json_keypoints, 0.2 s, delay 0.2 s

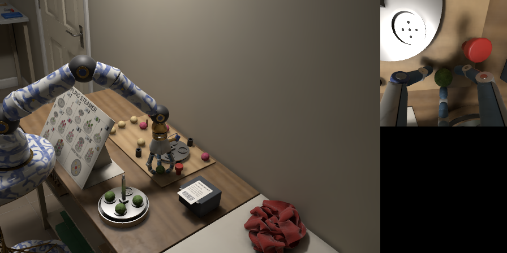R 551 -287 892, 0 -11 -99, -49 -87 9, 50, tips 0 -33 147, 28 16 147, -28 16 146. Base. Camera -181 -1222 1861, 58 62 -53, 77 -64 9
{"arm": {"points": [551.3, -274.0, 1011.7, 568.2, -256.6, 889.1, 534.0, -316.9, 895.6], "thumb": [0.0, -33.1, 146.7], "index": [28.4, 16.3, 146.9], "middle": [-28.5, 16.0, 146.3]}, "base": [0.0, 0.0, 0.000]}

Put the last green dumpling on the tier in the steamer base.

{"arm": {"points": [551.2, -274.0, 1011.8, 565.3, -261.7, 889.8, 536.9, -311.8, 895.2], "thumb": [0.0, -26.0, 146.7], "index": [21.7, 12.3, 146.9], "middle": [-23.3, 13.4, 146.3]}}
